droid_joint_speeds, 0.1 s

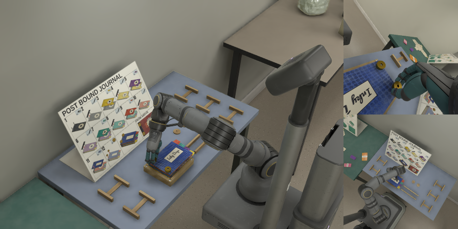R joints -68 45 -77 105 76 94 -130, 410 166 67, -1 0 -100, -21 98 0, 16, tips 13 24 104, 18 52 105, 4 52 105. Torso joints 458. Base. Camera -306 1083 1264, 44 -63 -64, -80 -60 4

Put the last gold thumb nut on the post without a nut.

[0.01, 0.02, 0.03, 0.02, 0.02, -0.02, -0.02, 0.99, 0.005, -0.011, 0.002, -0.001, 0.011, 0.000, -0.002, 0.015, 0.006, 0.000, 0.000, 0.000, 0.00]
